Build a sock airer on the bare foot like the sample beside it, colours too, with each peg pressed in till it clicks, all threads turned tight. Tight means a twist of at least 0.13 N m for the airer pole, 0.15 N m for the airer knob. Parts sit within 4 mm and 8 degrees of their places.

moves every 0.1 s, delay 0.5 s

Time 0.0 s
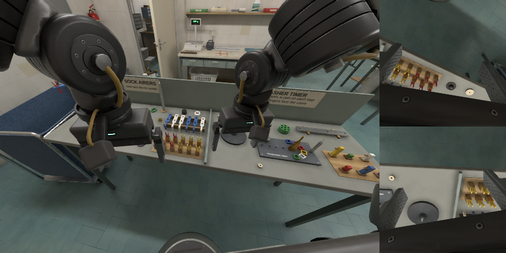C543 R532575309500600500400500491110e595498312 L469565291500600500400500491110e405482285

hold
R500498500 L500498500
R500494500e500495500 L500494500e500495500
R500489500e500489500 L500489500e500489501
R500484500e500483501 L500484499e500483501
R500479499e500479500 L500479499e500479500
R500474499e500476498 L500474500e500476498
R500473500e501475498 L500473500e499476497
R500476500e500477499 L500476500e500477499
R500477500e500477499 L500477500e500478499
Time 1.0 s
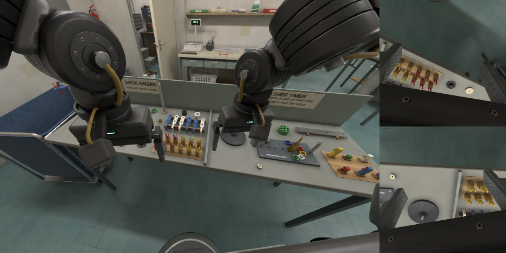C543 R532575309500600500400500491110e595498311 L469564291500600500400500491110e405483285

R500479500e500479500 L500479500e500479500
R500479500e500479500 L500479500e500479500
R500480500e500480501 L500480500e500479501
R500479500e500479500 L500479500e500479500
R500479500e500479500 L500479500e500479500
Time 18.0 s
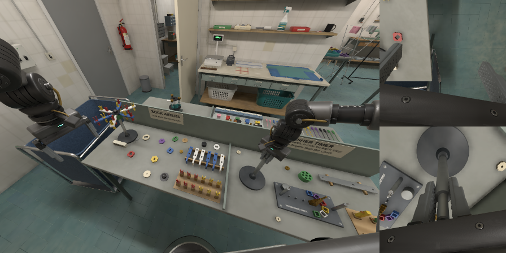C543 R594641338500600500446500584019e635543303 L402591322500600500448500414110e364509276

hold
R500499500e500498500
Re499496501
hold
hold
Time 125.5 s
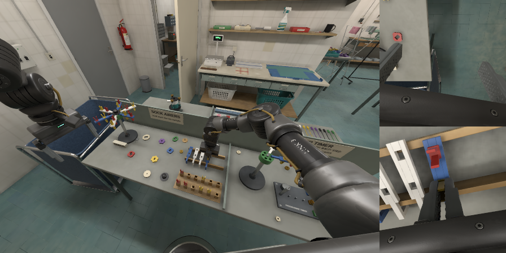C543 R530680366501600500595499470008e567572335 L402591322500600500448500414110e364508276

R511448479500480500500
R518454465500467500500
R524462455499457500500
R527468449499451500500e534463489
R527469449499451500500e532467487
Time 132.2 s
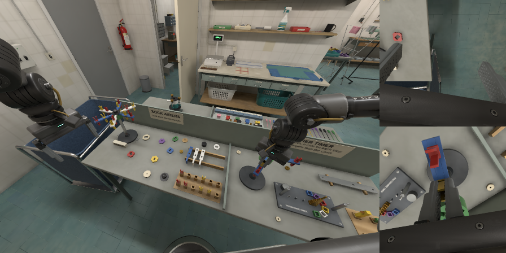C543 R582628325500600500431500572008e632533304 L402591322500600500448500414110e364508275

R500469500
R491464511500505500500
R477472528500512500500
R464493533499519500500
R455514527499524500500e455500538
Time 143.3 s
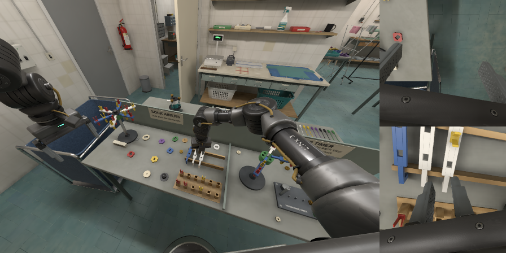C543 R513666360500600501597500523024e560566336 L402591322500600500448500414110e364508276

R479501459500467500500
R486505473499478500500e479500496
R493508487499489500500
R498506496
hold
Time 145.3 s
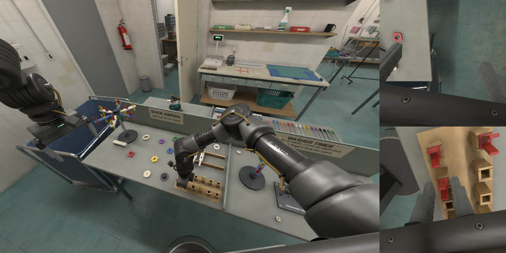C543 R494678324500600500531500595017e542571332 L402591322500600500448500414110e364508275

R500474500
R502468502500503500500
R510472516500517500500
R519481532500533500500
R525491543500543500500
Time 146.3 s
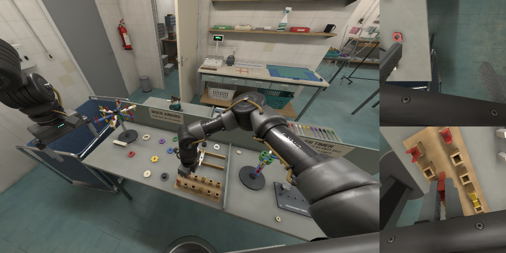C543 R501664336500600500565500576008e553562336 L402591322500600500448500414110e364508276

R522502538501539500500
R518502530500531500500
R511505519500519499500
R505509509500510499500
R501508503
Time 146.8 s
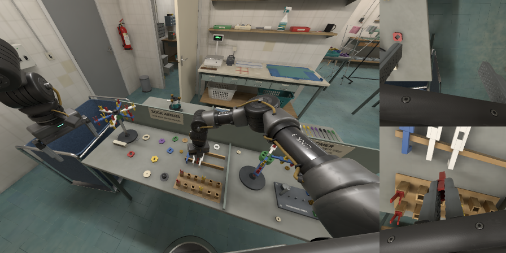C543 R515664359500600500600500502008e563566336 L402591322500600500448500414110e364508275

R500504501
R500502500
hold
hold
hold
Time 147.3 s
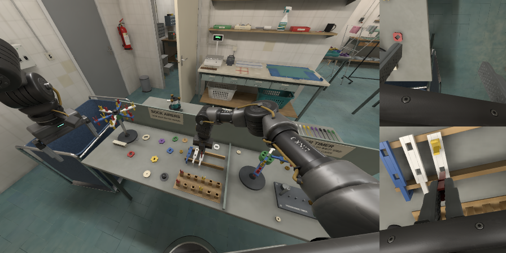C543 R520667368500600499595500470008e562569335 L402591322500600500448500414110e364508275

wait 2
R500501500
R500503500
R500505500
R501506500
R500506500
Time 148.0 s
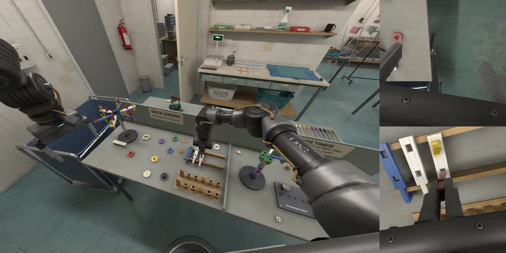C543 R520668368500600500595500470008e562570335 L402591322500600500448500414110e364508275

R500506499
R500506500
R500506500
R500506500
R500506500
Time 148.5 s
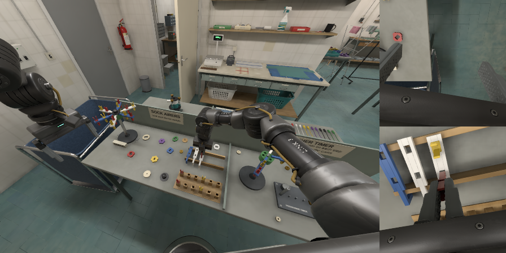C543 R520671368500600500595500470008e561572334 L402591322500600500448500414110e364508275

R500506500
R500506500501500500500
R500507500
R500507500
R500507500
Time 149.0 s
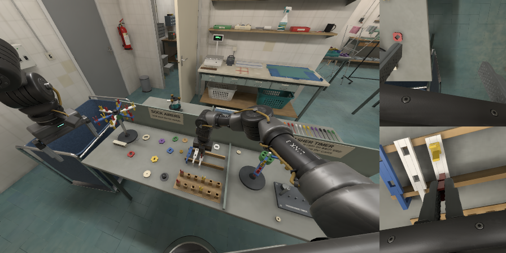C543 R520674369500600500595500470008e560574334 L402591322500600500448500414110e364508275

R500509500
R500510500
R500509500
R500508500
R500508500
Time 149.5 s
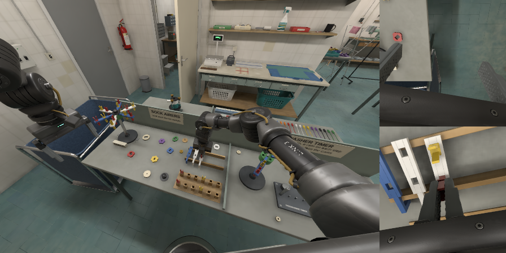C543 R520676369500600501595500470008e559576334 L402591322500600500448500414110e364508276

hold
hold
hold
R500495500
R500485500
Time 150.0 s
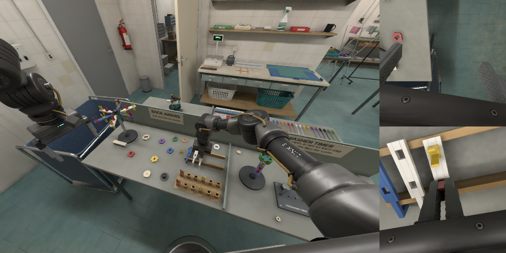C543 R520679369500600500595500470008e558578333 L402591322500600500448500414110e364508276

R500470501
R502460499500502500500
R510450495500508500500e523465507
R520444491499517500500e535462504
R533446487499528500500e544457501
R543454482499537501500e551457496 Le500500500
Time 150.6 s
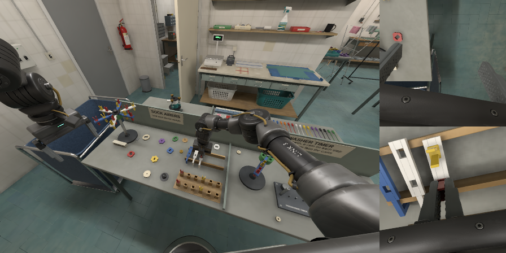C543 R520675368500600501595500470008e561574334 L402591322500600500448500414110e364508275

R548459479499541501500e554459490
R550459479499543500500e551460486
R549459479499543500500e550462481
R549458479499543500500e546460477
R549458478499543500500e547464472
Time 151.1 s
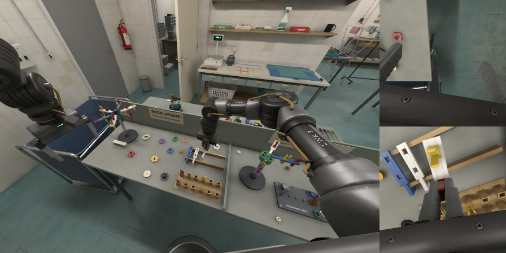C543 R527652365500600501586500449008e575558336 L402591322500600500448500414110e365508275

R549458479499543500500e545464468
R551460478499543500500e543470465
R552463478499544500500e541471461
R555474476499544500500e543484459
R558485474499544500500e545498457
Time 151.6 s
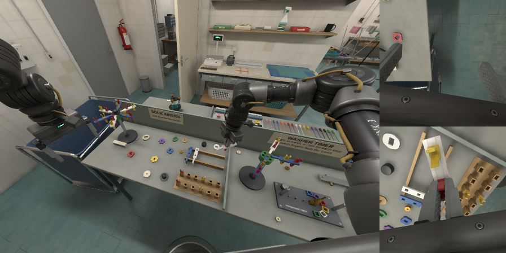C543 R552631355500600501528501404008e601538327 L402591322500600500448500414110e364508275

R562494473499544500500e547509454
R561499475499542500500e542513454
R555500478499537499500e533511459
R545500481500530499500e525509464
R531500486500522499500
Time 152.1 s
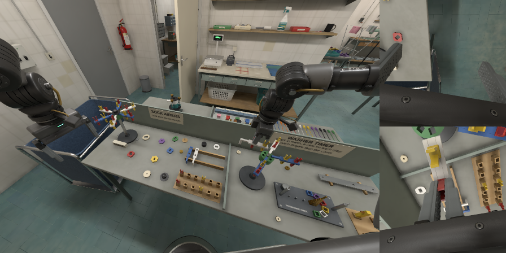C543 R578611343500600501454501411008e624523308 L402591322500600500448500414110e364508275

R520500491500515499500
R511500496499509499500
R506500499500504500500
hold
R501500499500500500500
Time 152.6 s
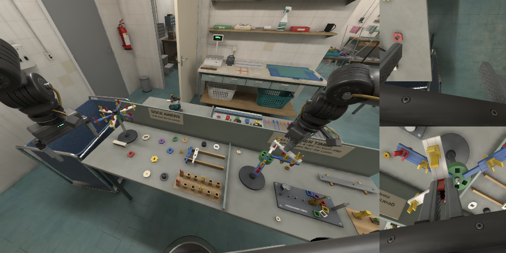C543 R608610330500600500406500465008e645530283 L402591322500600500448500414110e364508275

hold
hold
hold
hold
R486500491
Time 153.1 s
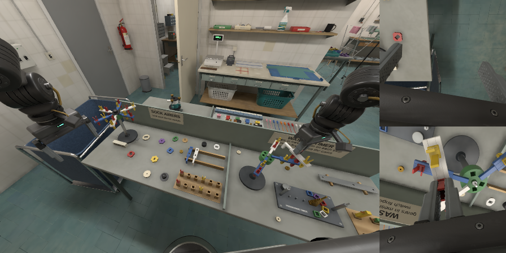C543 R613610328500600500403500476008e647531280 L402591322500600500448500414110e364508275

R473502482
R467510478
R470518481
R481521488
R493519497e498504506
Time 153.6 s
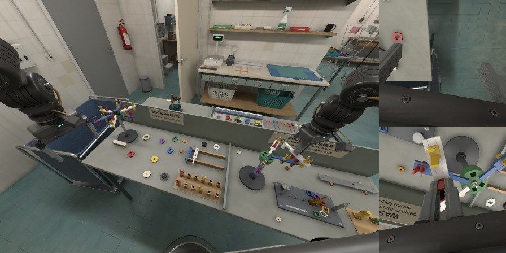C543 R613610328500600500403500476008e647531280 L402591322500600500448500414110e364508275

R500514500e500502502
R502508500
hold
hold
hold
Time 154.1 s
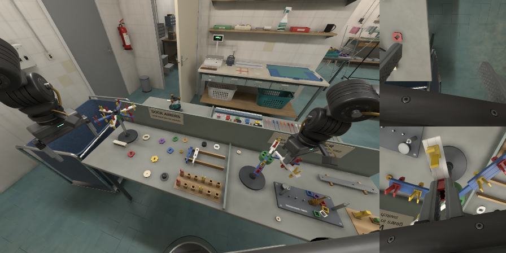C543 R600616320501600500403501476008e646532285 L402591322500600500448500414110e365508276

hold
hold
hold
hold
R500501500
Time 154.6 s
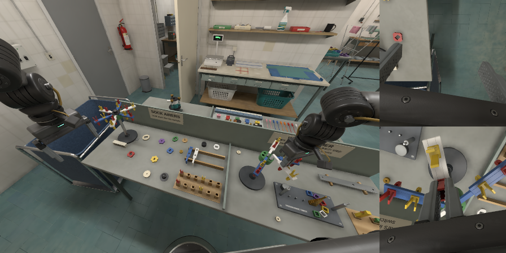C543 R599620320500600500403500476008e645533285 L402591322500600500448500414110e364508276

R500502500
R500504500
R500506500
R500507499
R500506499
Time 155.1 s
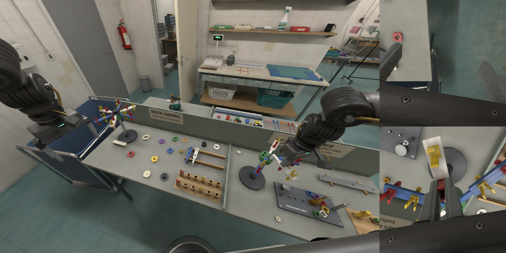C543 R599620320500600500403500476008e645533285 L402591322500600500448500414110e364508275

R500505500
R500505500
R500506500
R500506500
R500506500
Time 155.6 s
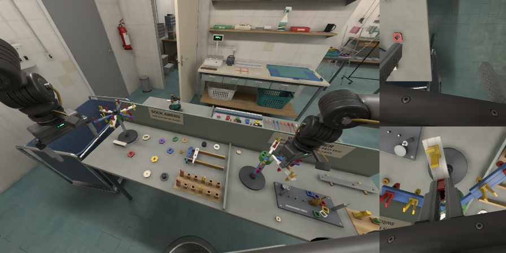C543 R600623320500600500403500476008e645534286 L402591322500600500448500414110e364508275

R500506500
R500506500
R500504500
R500502500
hold
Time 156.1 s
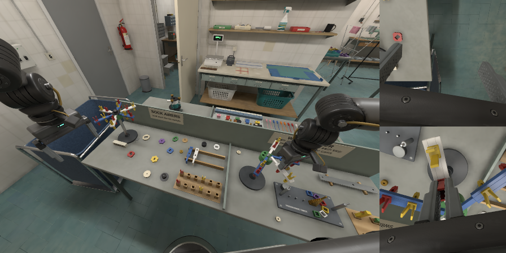C543 R600626320500600500403500476008e645535287 L402591322500600500448500414110e364508275

hold
R500501500500500500516
hold
hold
hold
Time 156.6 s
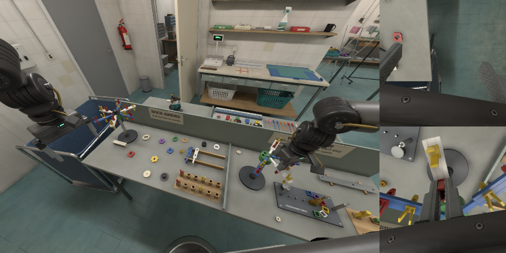C543 R599628320500600500403500476008e645536287 L402591322500600500448500414110e364508275

hold
hold
R500491499
R500473499
R495463510500497500500
R485470530500491500500e480474521
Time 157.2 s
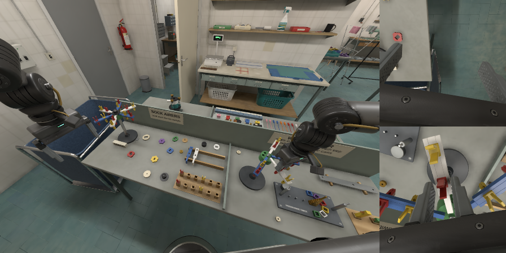C543 R599628320500600500403500476024e645537287 L402591322500600500448500414110e364508275

R473486543499485500500
R461505544499481499500
R452521532500480500500
R448532514501481500500
R448537499501482500500
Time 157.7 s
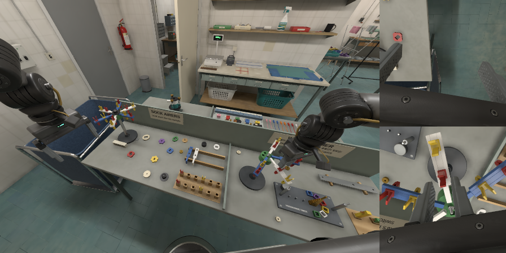C543 R598618323500600501404500473024e642530290 L402591322500600500448500414110e364508276

R448539492500482501500e461526538
R447539492500482501500
R446540494500482501500
R446539495501482501500
R447540494501482500500
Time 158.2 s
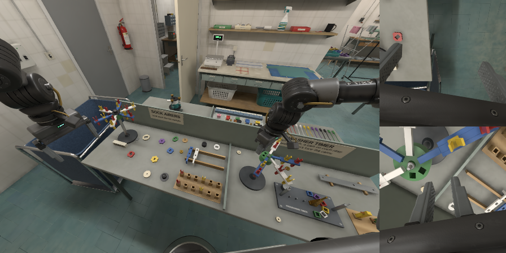C543 R576625337501600499417500444024e622530312 L402591322500600500448500414110e365508275

R448539494500483500500
R447539493500483501500e443530517
R450536494501484501500
R456532495501485500500
R466527496500488500500
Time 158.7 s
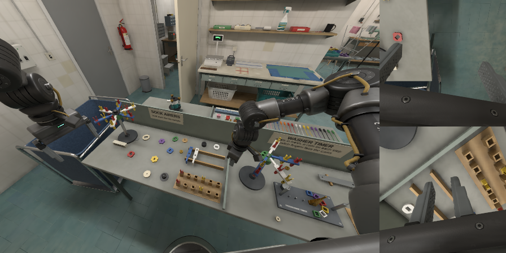C543 R549646335500600500440500420024e597546330 L402591322500600500448500414110e364508275

R480521498500493500500
R492513499
hold
R501501500500500501500
hold
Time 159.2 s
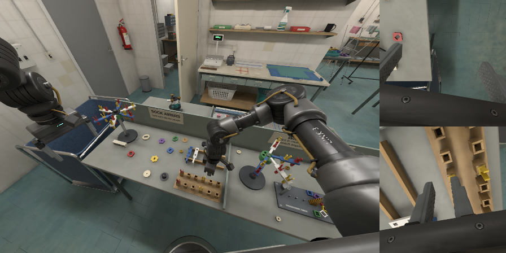C543 R525663333501600500463500407024e574557336 L402590322500600500448500414110e364508275

hold
R500509500
R500518499
R500520499
R500514500
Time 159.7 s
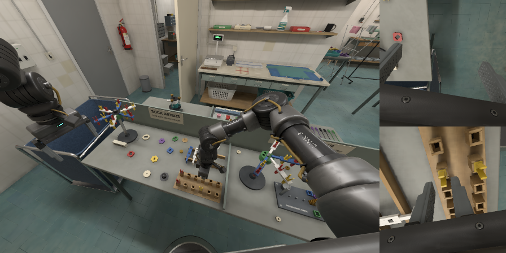C543 R520669332500600500469500405024e568563336 L402590322500600500448500414110e364508275

R500509500
R500506500501500500476e497503499
R500504500e497500500
hold
hold
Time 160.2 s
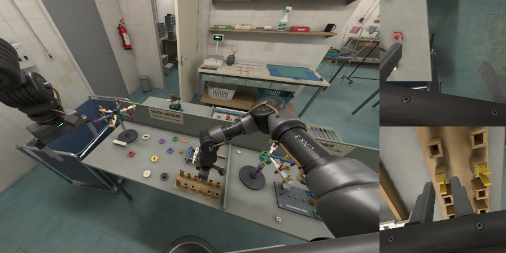C543 R520675332500600500469500405024e568567335 L402590322500600500448500414110e364508275

hold
hold
R500498499
R500492499
R500484500
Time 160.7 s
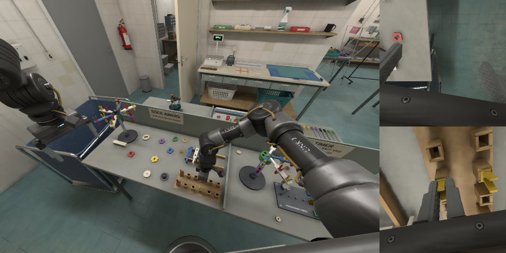C543 R520678332500600500469501405009e567569335 L402591322500600500448500414110e364508275

R500474501
R502468504
R510470522
R517478544e516477500
R523487558e513483500
R524494561e508492500
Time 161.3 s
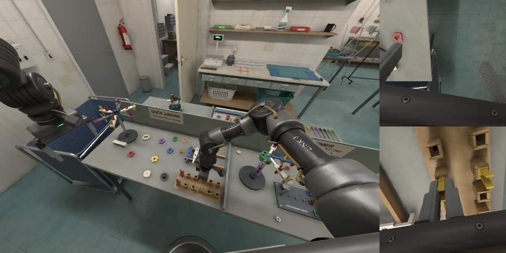C543 R520674332500600501469501405008e568565336 L402591322500600500448500414110e364508275

R522498556500500500500e502498500
R518497548e497499500
R513498534
R509499522
R505500512
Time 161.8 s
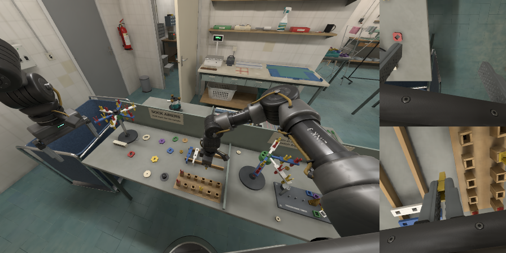C543 R527662350500600500469500405008e574556336 L402591322500600500448500414110e364508276

R503499506
R501500502
hold
hold
hold
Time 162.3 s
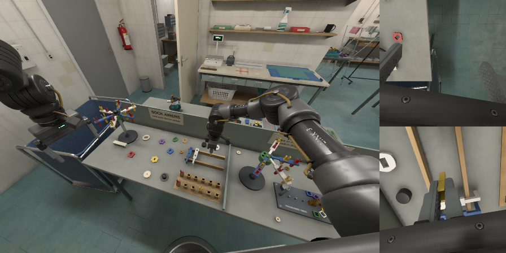C543 R535662370500600500469500405008e572557336 L402592322500600500448500414110e364509276

B500500505
B500500519
B500500537
R497499499 L497500498 B500500546
B500500544
